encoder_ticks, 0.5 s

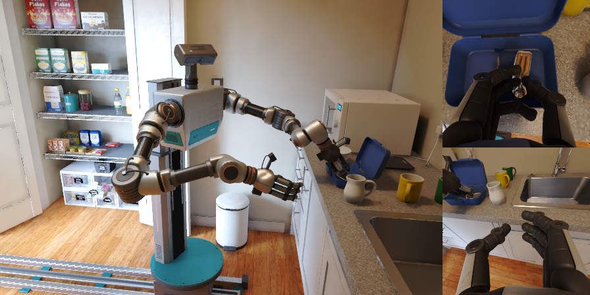R joints 32 60 -32 116 63 -32 97, 684 -311 1027, 76 56 -31, 59 -81 -1, 19, tips 0 -19 145, 23 18 146, 0 17 146, -23 18 147. L joints 78 6 -82 70 39 -94 172, 782 89 962, 52 32 -79, 40 -91 -11, 1, tips 0 19 145, 23 -1 142, 0 0 141, -23 22 98. Torso joints 662. Base. Camera 946 -1264 1493, -47 82 -32, 87 50 1
2416,2736,1679,3371,2764,1684,3149,19,0,-19,145,23,18,146,0,17,146,-23,18,147,2935,2115,1111,2839,2492,978,4009,1,0,19,145,23,-1,142,0,0,141,-23,22,98,662,0,0,2048

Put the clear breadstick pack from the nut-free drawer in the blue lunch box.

2416,2736,1679,3371,2764,1684,3149,19,0,-19,145,23,18,146,0,17,146,-23,17,146,2935,2114,1110,2837,2491,978,4011,6,0,21,144,23,-3,143,0,-2,142,-23,21,98,662,0,0,2048
